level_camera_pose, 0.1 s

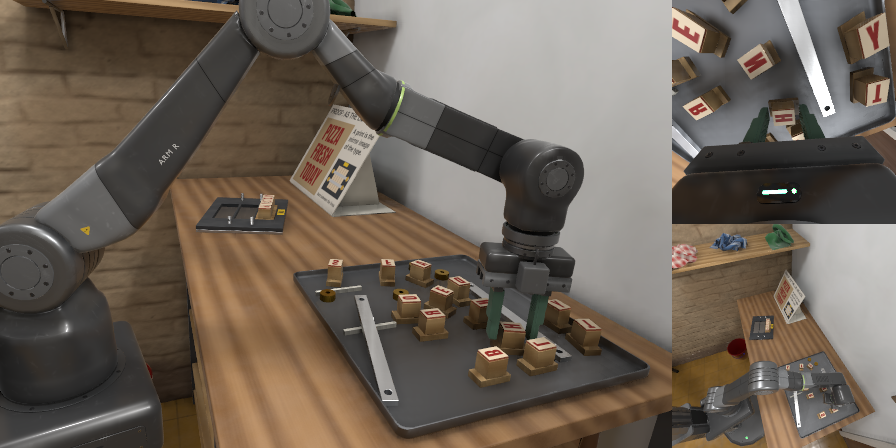R 262 329 577, 0 100 0, 100 0 -7, 43. Base. Camera 365, 1 31 95, 100 -5 0
R566582394500600500600500493043 B500500500

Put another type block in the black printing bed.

R565582394500600500600500493003
